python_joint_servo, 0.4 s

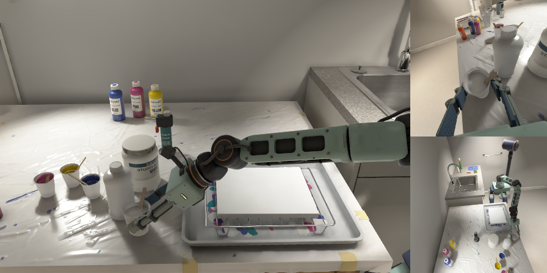R joints -23 73 -56 61 -85 -29 -49, 890 -29 78, 76 -5 -65, -7 -100 -1, 58. Torso joints 258. Camera 739 607 652, -1 -87 -49, -100 2 -1
arm.servo_j([-0.399, 1.280, -0.970, 1.058, -1.479, -0.503, -0.862])
arm.gripper.move(0.058)
torso.move(0.258)

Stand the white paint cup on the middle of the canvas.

arm.servo_j([-0.416, 1.248, -0.966, 1.111, -1.458, -0.504, -0.908])
arm.gripper.move(0.056)
